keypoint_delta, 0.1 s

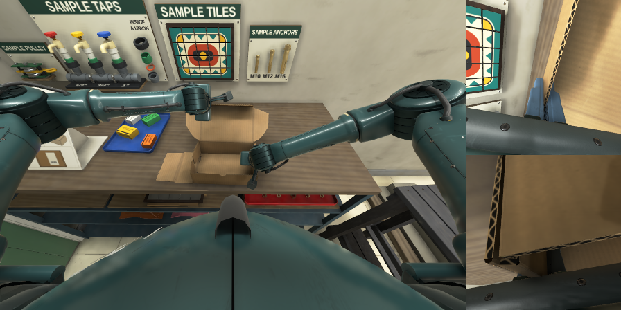R 84 486 384, 2 80 59, -100 0 4, 9. L -94 334 534, 2 57 82, -2 82 -57, 2. Base. Head 0 50. Camera 1313, 0 77 64, 100 0 0

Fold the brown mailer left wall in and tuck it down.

R499501498490495507508495506 L499532499502487511502462518 B500500500
